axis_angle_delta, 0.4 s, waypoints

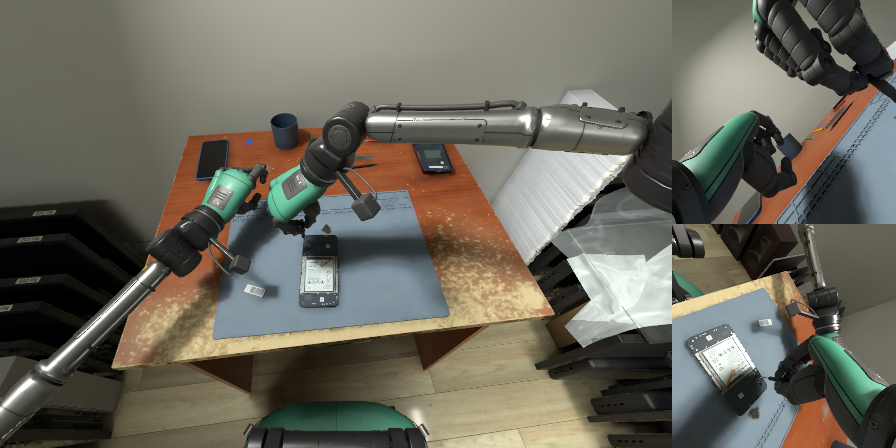R 457 66 842, 24 -5 -97, -34 93 -13, 1, tips 13 35 124, 21 50 123, 4 52 123, -9 33 67, -19 34 62. L 574 161 824, 74 -24 -63, -53 37 -76, 11, tips 17 -29 106, 18 -65 108, 7 -44 74, -10 -40 66, -21 -39 60. Base. Head 0 44. Camera 148 0 1258, 60 0 -80, 0 -100 0

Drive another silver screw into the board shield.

right position: 0.0 0.0 0.3; rotation: -0.01 0.02 -1.00 0.5; gripper: 0.0; thumb: -0.1 0.3 -0.1; index: 0.0 -0.1 0.0; middle: 0.0 -0.2 -0.1; ring: 0.0 -0.1 0.1; little: 0.1 0.0 0.0
left position: 0.0 0.0 0.0; gripper: 1.1; thumb: 0.0 0.1 0.0; index: 0.0 0.0 0.0; middle: 0.0 0.0 0.0; ring: 0.0 0.0 0.0; little: 0.0 0.0 0.0
base: 0.0 0.0 0.0
head: 0.1 0.0
